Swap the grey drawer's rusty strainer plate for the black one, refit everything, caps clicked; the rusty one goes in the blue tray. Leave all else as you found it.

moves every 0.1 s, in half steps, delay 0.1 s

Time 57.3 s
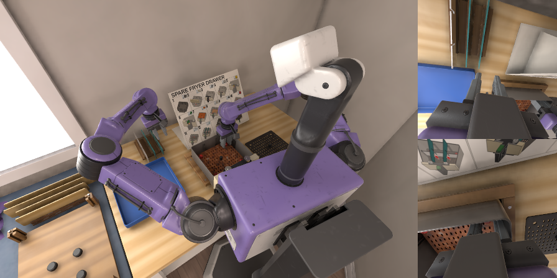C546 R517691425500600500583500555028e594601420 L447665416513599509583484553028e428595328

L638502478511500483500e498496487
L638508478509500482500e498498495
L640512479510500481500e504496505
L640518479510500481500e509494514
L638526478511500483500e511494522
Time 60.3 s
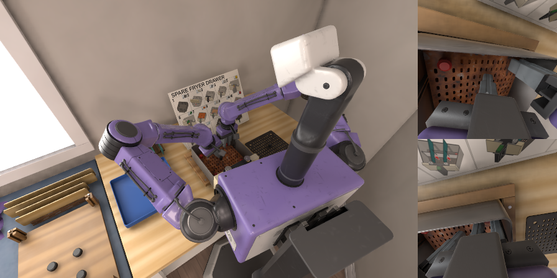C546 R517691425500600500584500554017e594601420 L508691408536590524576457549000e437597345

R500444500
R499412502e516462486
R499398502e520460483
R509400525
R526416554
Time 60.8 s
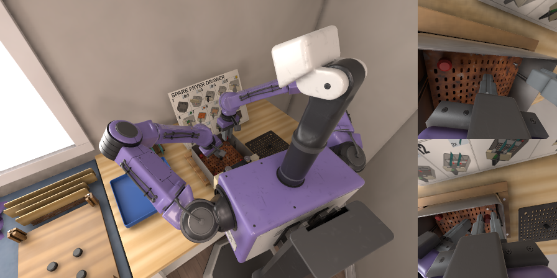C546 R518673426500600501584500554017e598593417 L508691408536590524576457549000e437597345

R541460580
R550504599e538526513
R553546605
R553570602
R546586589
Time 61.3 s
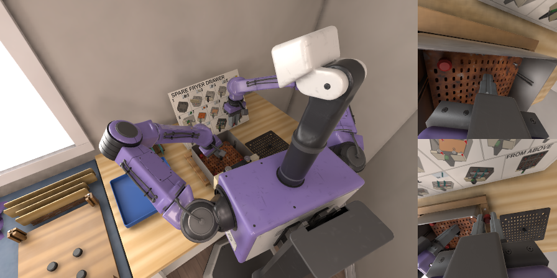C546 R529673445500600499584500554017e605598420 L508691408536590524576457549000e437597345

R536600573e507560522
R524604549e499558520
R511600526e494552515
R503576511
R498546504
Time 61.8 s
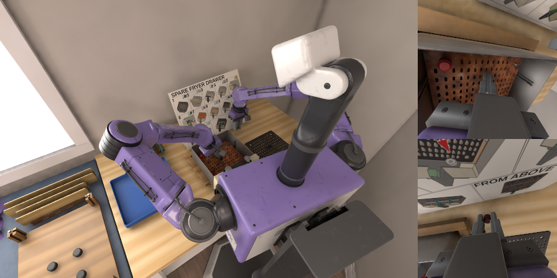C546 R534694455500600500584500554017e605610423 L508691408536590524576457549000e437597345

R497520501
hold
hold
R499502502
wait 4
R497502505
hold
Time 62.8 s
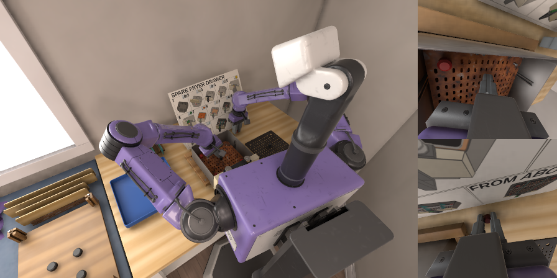C546 R534696455500600500584500554017e605611424 L508691408536590524576457549000e437598345

hold
hold
R499502502500500500511
hold
hold
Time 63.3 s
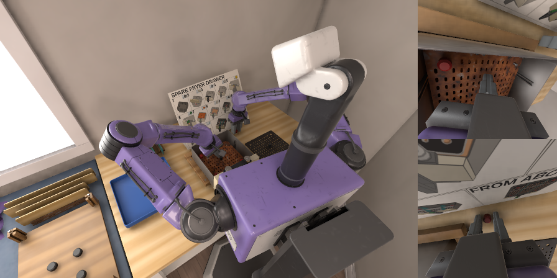C546 R534696456500600500584500554028e605611424 L508691408536590524576457549000e437597345

R501488503
R499468502
R500436496
R499410486e518456487
R501398460e527448483
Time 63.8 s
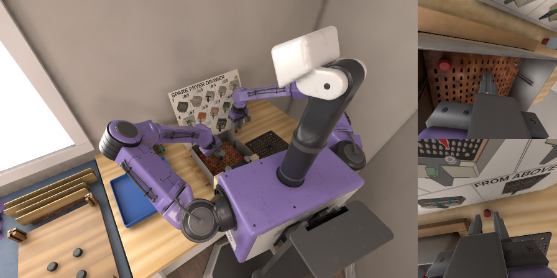C546 R534687455500600501584500554028e607606422 L508691408536590524576457549000e437597345

R501406428e532444478
R501420403e532442474
R501430390e529444470
R501438383e525448470
R502444379e521450468
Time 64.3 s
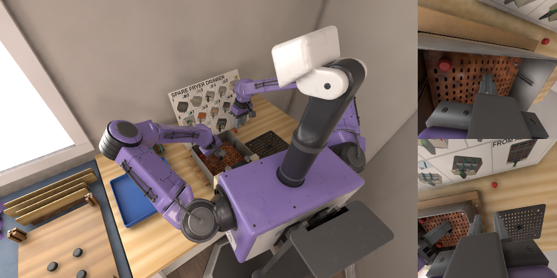C546 R534668434499600501584500554028e614593416 L508691408536590524576457549000e437598345

R503452378e516452470
R503460373e510454469
R503480375e501460473
R503504375e491470479
R500546401e477490497
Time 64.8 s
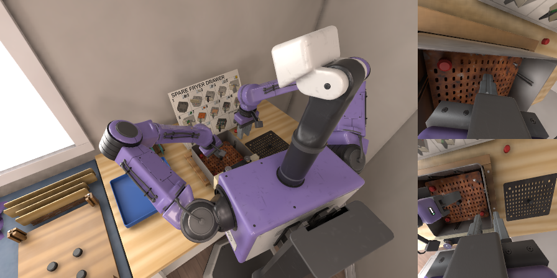C546 R535661406500600501584500554028e615584410 L508691408536590524576457549000e437597345

R500588439e467514516
R500620475e459536530
R500630496e458548537
R500614500e461546531
R499588502e469538524
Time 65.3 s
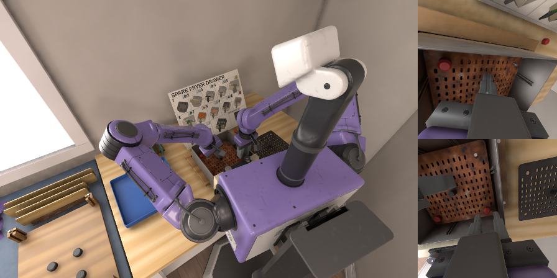C546 R535684399500600500584499554028e607590415 L508691408536590524576457549000e437597345

R499556502
R499528502
hold
hold
R499500502500498500472
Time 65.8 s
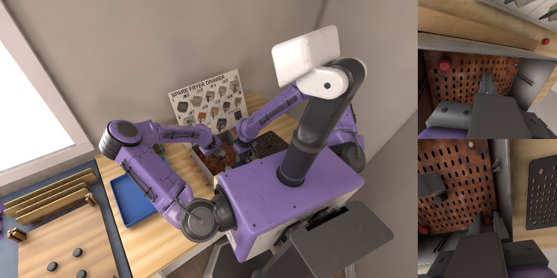C546 R535691398500600500584500554028e604593417 L508691408536590524576457549000e437597345

hold
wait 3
R498496504
R498486504
R498470504
R498450504
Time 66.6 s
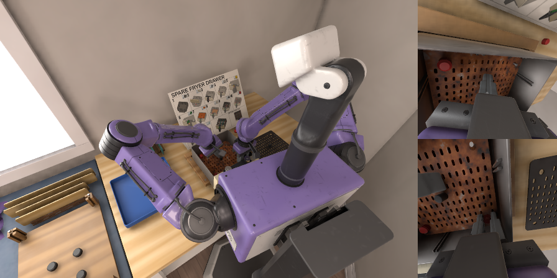C546 R535689398500600500583500555017e605592417 L508691408536590524576457549000e437597345

R499430502e526472480
R499406502e536466474
R501398523e544470476 L498504499
R508410554e546482481 L498486499
R513446588e543504496 L498452499
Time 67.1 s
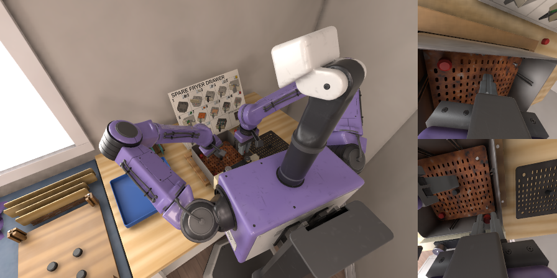C546 R535670402500600500583500555017e613586412 L508690408535590524576457549000e437597345

R517484609e534524509 L497414501
R519518618e521538520 L483408498494500508500
R519540618e512544524 L458432494484500521500
R518556616e505548525 L437464492479500532500
R517568613e500550525 L425490492477500535500
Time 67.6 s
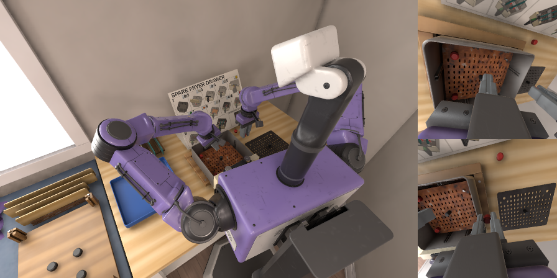C546 R539672427500600499583500555017e619593415 L502675407526595517579468552000e437590339

R515578600e493554526 L423506491476500537500
R513592583e486556527 L427518489475500534500
R510596555e485552524 L441524492480500530500
R505594530e485546519 L458530494484500521500
R502572510 L475526496491500513500
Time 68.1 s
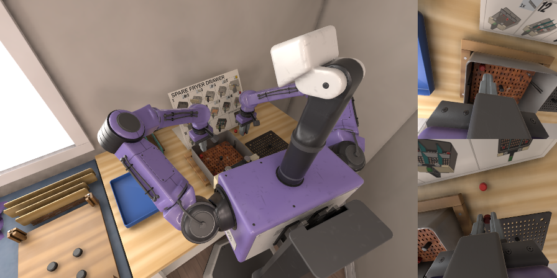C546 R542689443500600499584500555017e617603420 L489678406505600503583495555000e442586342

R500546500 L488516496496500507500
hold
R499506497
hold
hold
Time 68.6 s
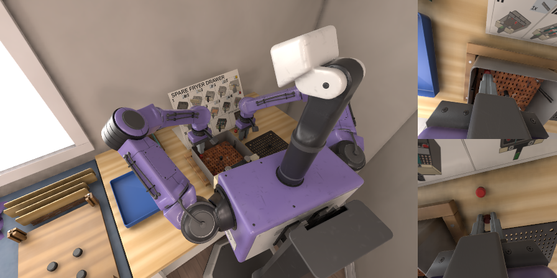C546 R542697443500600500583500555017e615607422 L486680405500600500584500555000e444586344

R500502500500502500511 L500502500500500500528
hold
hold
L500500500
R500498500
R500484500 L500512500
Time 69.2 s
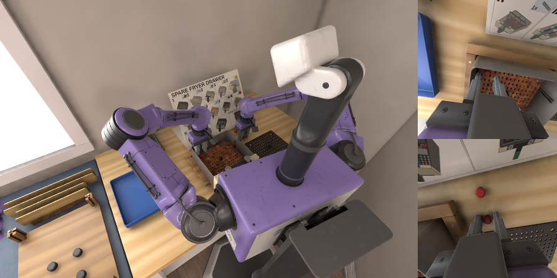C546 R542697443500600500584500554028e615607422 L486681405500600500584500555028e444586344

R498462499 L500534500
R492432494495500504500 L500550500
R484402483492500511500e526472484 L500554500e500526522
R467390464488498519500e529472484 L500542500500500500500
R448392443485498524500e516474486
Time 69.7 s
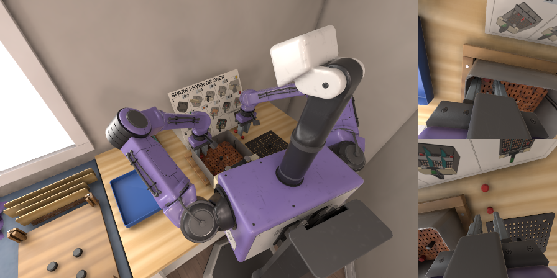C546 R539681441494600497584507554028e619602419 L486690405500600500584500555028e444590348

R427416423483500525500e499480493
R413442407482500526500e485488499
R406474399482500526500e472500506
R403500397482500526500e465512511
R409530402483500525500e457528518
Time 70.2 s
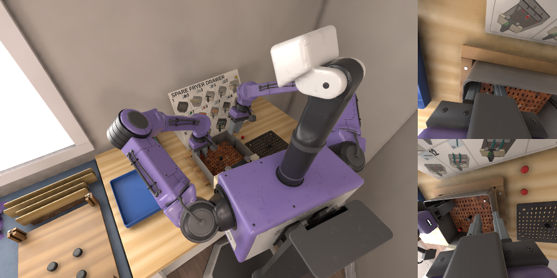C546 R521670421475596484580530552028e616599419 L486691405500600500584500555028e444591348

R419556412484500521500
R441570435489500517500
R468568463
R488550485497500505500
R497528496
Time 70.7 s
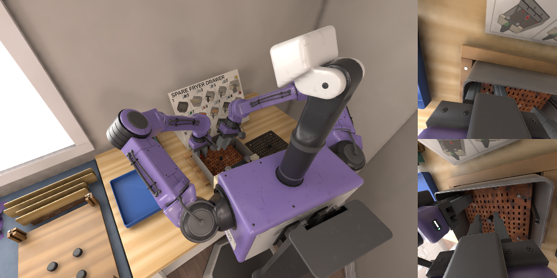C546 R509682409465591477576542550028e608605422 L486691405500600500584500555028e444591348

hold
hold
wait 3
R503500499
hold
hold
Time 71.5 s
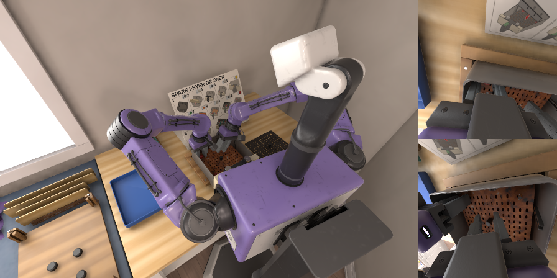C546 R509683409465591477576542550028e608606422 L486691405500600500584500555028e444591348

hold
R500498500500500500472 L500500500500500500472
hold
hold
hold
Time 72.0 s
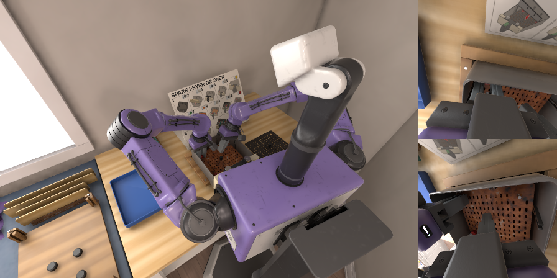C546 R509683409465591477576542550000e608606422 L486691405500600500584500555017e444591348

R496504498
R487518491
R479532484e472516506
R482538486
R490536493
R498532499
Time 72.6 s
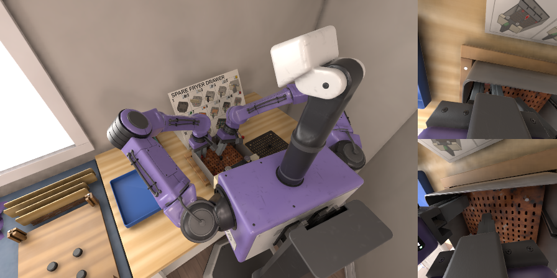C546 R506687407465591477576542550000e604608423 L486691405500600500584500555017e444591348

R500528500 L500498500
R502520501 L500490500
L500480500
L500460500
L500444500
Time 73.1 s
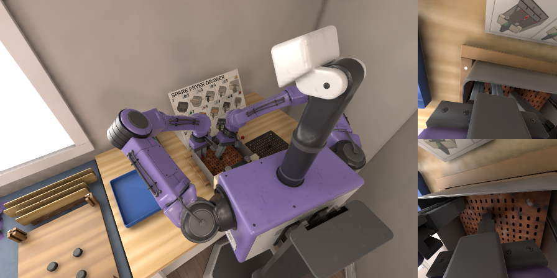C546 R506691407464590477576543550000e603610423 L486688405500600500583500555017e444589347

L499416502e499468468
L494398499e496464457
L479400484e485468442
L457424466e473478431
L434470445e455498422
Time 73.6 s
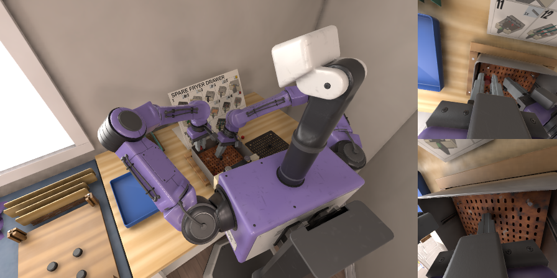C546 R506691407464590477575543550000e603610423 L485670403500600501584500555017e441582336

L419514435e445518419
L418556432e442534429
L427582441e448544448
L449604460e462546482
L471616478e476546512
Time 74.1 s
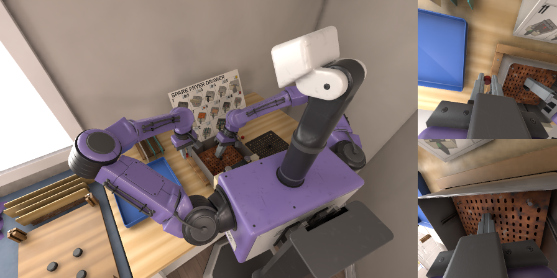C546 R506691407464590477576543550000e604610423 L469676390500600500584499555017e430589323

L487610491e487540529
L495590497e494534533
L499556502e497524523
L499530502e499512511
hold
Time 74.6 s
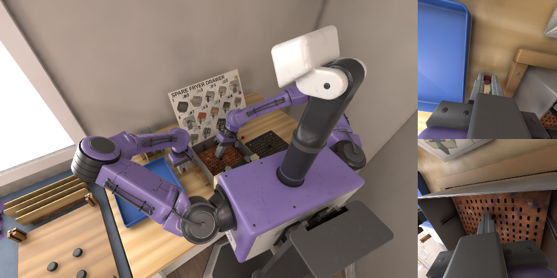C546 R506691407464590477576543550000e604610423 L466696388500600500584500555017e428596328

hold
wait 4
L500502504
hold
hold
hold
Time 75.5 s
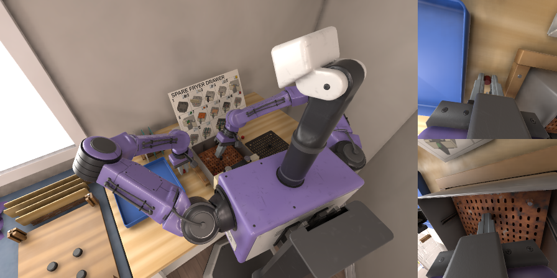C546 R506691407464590477576543550000e604610423 L466697388500600500584500555017e428596329

L499500502500500500511
hold
hold
hold
L498498504
L498480504
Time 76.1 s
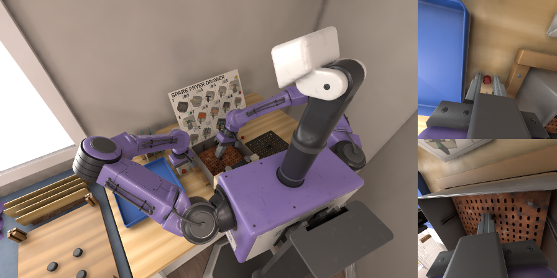C546 R506691407464590477576543550000e604610423 L466696388500600500584500555028e428596328

L501456503
L502422501e504472466
L512400499e507464461
L535394494e517456468
L564402486e527448483
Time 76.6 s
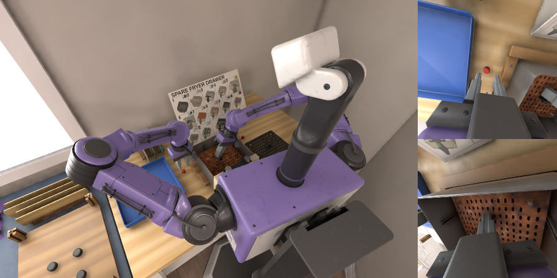C546 R506691407464590477576543550000e604610423 L468680387500600501584499555028e430589322

L587414480e538444497
L599424480e545444505
L607436477e550446513
L611452475e555450520
L611482475e557458534
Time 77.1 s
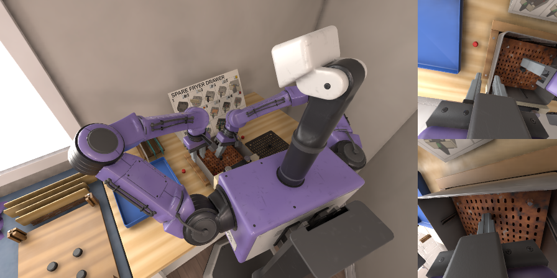C546 R506691407464590477576543550000e603610423 L490663382499600501583500555028e439577323

L602518477e555470549
L571564485e543492564
L538600493e530512572
L512620499e520526574
L502620501e518532573
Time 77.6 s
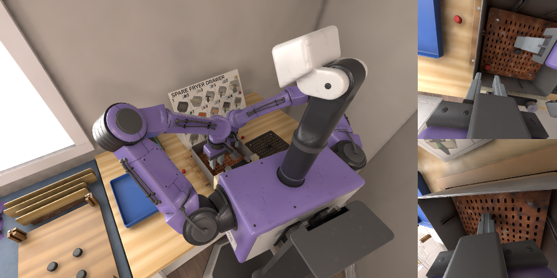C546 R506691407464590477576543550000e603610423 L504676378499600500583501555028e449575336

L501598503e516530560
L502570501
L501538503
hold
L499504502
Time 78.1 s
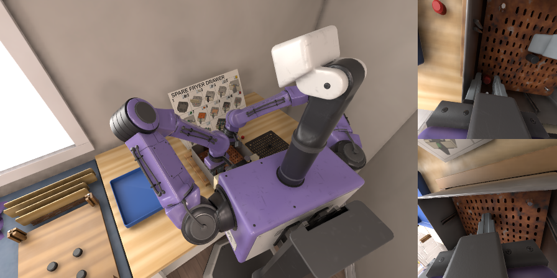C546 R506691407464590477576543549000e603610423 L504690378500600500584500555028e452579345

hold
hold
L498502504500500500472
hold
hold
hold
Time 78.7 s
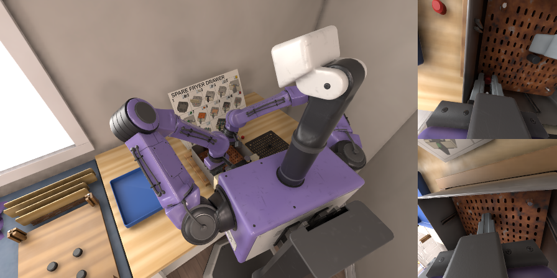C546 R506691407464590477576543550000e603610423 L504690378500600500583500555017e452579345

L500500504
L500492504
L500480504
L500460504
L501436503e484480458
L499414502e481478445
R501512498 L491398500e475478432
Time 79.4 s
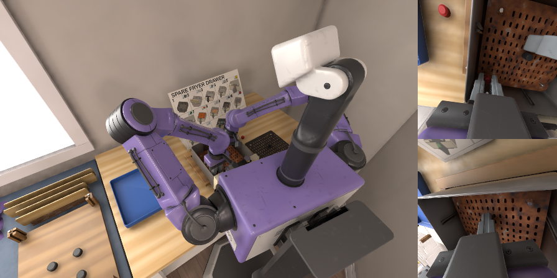C546 R506691407464590477576543549000e603610423 L504683378500600501583500555017e449576338

R501496498 L462404498e461486419
R502474501 L429430492e448504414
R502442501502500496500 L400474488e435526416
R504418502504500493500 L386512485e432542428
R510426503511500483500 L387548483e436554446
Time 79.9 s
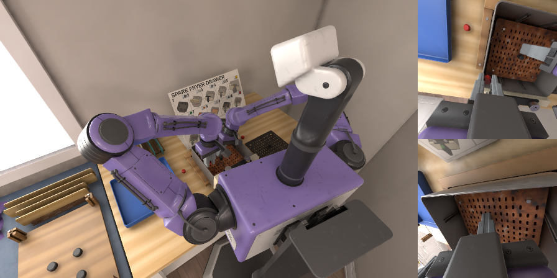C546 R506685407465591477576542550000e605605422 L492668378501600501584499555017e437579320

R515446506517500473500 L401576486e445556467
R519464510522500466500 L430602491e462554500
R521470511522500466500 L458616494e475548530
R526472511522500466500 L481612497e487540547
R526474511520500470500 L495594497e492530545
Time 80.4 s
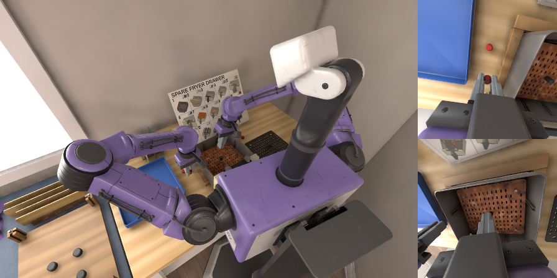C546 R510674408485598490582518554000e597592416 L475686376500600500583500555017e429590320

R522482509516500474500 L499562497
R517490507511500483500 L499532497
hold
R506500501502500496500
hold
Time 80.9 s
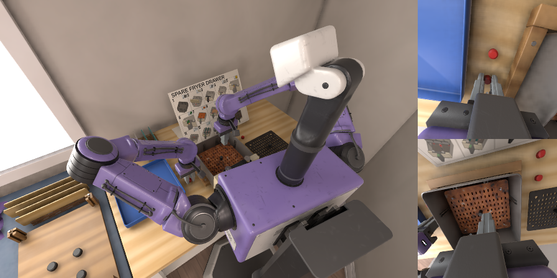C546 R514671410499600500584501554000e593587413 L474696375500600500584500555017e429592325

hold
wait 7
L501500498
hold
L501500498
hold
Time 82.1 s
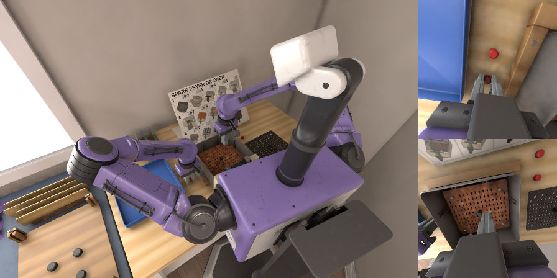C546 R514671410500600500584500554000e593587413 L474696375500600500584500555017e429592325

hold
R500500500500500500528 L500500500500500500511
hold
hold
hold
R504498500 L501496498
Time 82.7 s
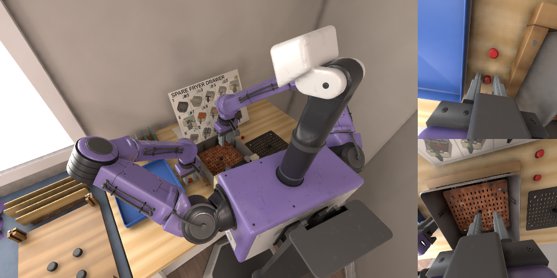C546 R514671410500600500584500554028e593587413 L474696375500600500584500555028e429592324

R518488505 L501480498
R540480510e544496503 L502456501
R575484521e579498505 L505424503
R605496528e606506504 L512402507e510468460
R625510534e620514500 L526392518e520460474
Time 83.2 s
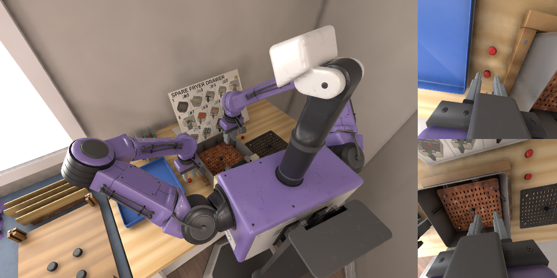C546 R522668412500600500584500554028e600586413 L475688375500600501584500555028e429590321

R631522535e625524494 L542398531e533456502
R631530535e624534488 L563416547e548452539
R628536536e622544483 L579440560e559454567
R626540535e619552476 L593468569e568464590
R625546534e615562470 L598492572e572478599
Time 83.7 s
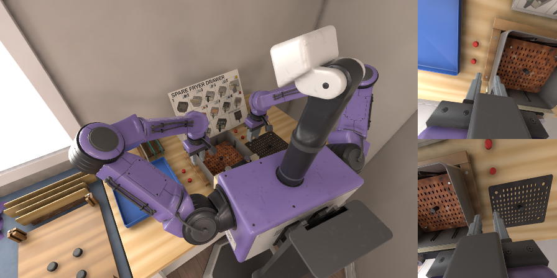C546 R553674421499600500584501554028e633594410 L488668386499600500584500555028e440578327

R621554532501502498500e607570464 L601514571e574494604
R609558530e593570461 L595534568501502498500
R579556521e565560471 L583554562
R550548513 L568568551
R524530506 L543566534
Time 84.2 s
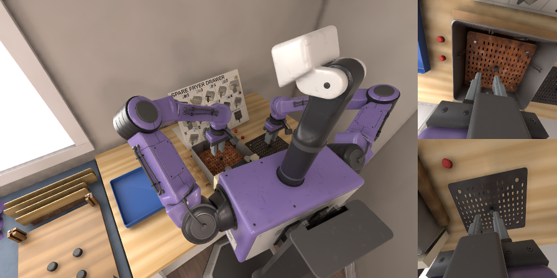C546 R574686426499600500584501554028e652608403 L508676400500600499584501554028e456580349

L520554517
L506530505
L500514500
hold
hold
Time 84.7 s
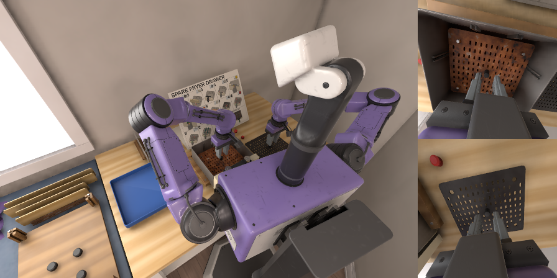C546 R576688427500600500584500554028e653609403 L511683402500600500584500554028e459583354

hold
R499516502 L500516500
R497532501 L499532497
R499542502498500499500 L501542498
R498538504 L500538500e502520517
R499524502 L500524500
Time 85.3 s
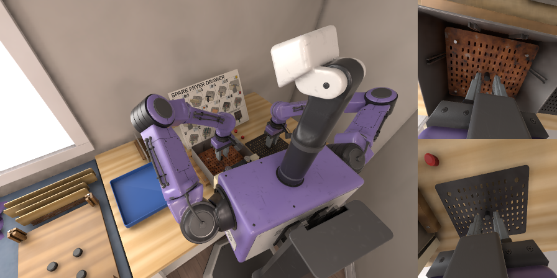C546 R575693427500600500584500554028e651610405 L511688402500600500584500554028e460585356

hold
L498502499
R501500498
L500500500
R500502500500500500472 L500500500500500500472
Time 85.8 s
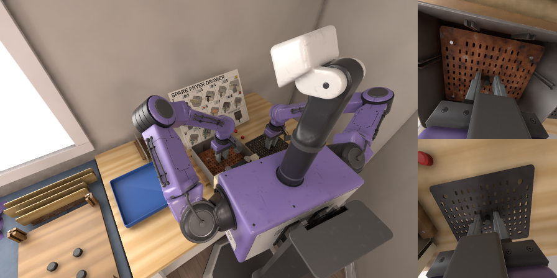C546 R575695427500600500584500554028e650610405 L511690402500600500584500554028e460586357

hold
hold
hold
R500496500 L500498500
R500478500 L500486500
R500454500 L500470500
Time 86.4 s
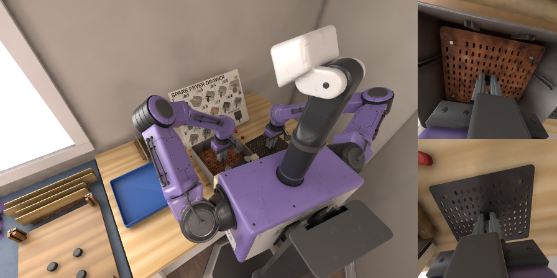C546 R575695427500600499584500554013e650610405 L511690402500600500584500554013e460586356

R498418499 L501440498
R496390498e515478476 L501416498e491468466
R484378492 L501392498e488462458
R467382485 L498376499e489462451
R439400475 L491370495e487460443
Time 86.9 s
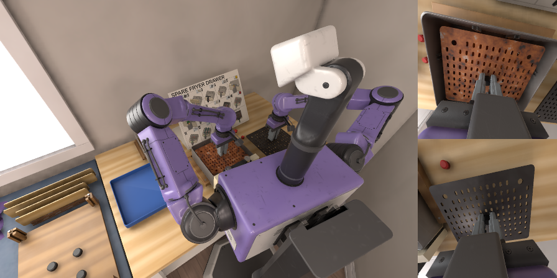C546 R574675427500600500584500554013e652603401 L511674402500600500584500554013e458578349

R412420465 L475374487e481464438
R394436458 L448396470e462472426
R385446453 L419424453e444486414
R381452451 L398458440e428504405
R379456450 L388484434e422518403
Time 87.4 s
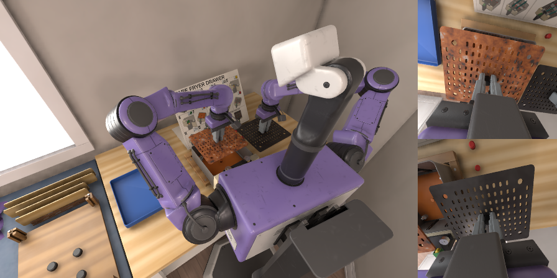C546 R554659419501600500584500554013e632586405 L501651396500600501584499554013e448573331

R378462452 L384504432e422532403
R377468451 L384518432e425544402
R377478451 L386528433e429558404
R378490449 L389536432e433570404
R385516453 L390542433e438586404
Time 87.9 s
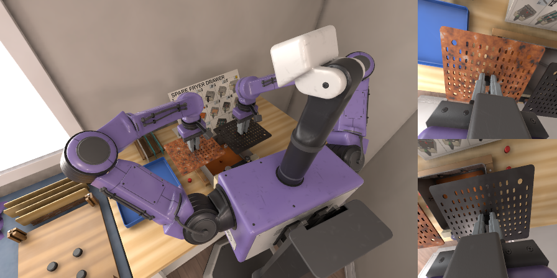C546 R527652408501600499584499554013e606577406 L476653382501600501584499554013e431584309

R400546459 L392548434e438614404
R433582474 L394552435e443646407
R467610489 L395556438e457664410
R492624498 L398562440e479664412
R502624501 L400566441e501658417
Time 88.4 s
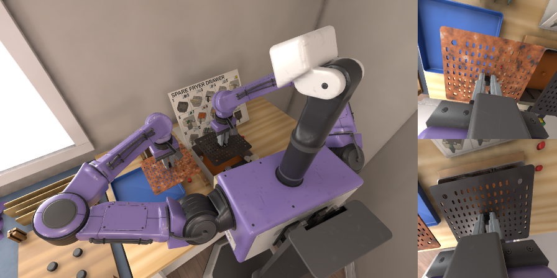C546 R510667402501600499584500554013e588583408 L452664368501600501584498554013e420615288

R504602500 L406572442498498504500e519646422
R502574501 L415576446
R500540500 L436570458
L460554472
L481532488
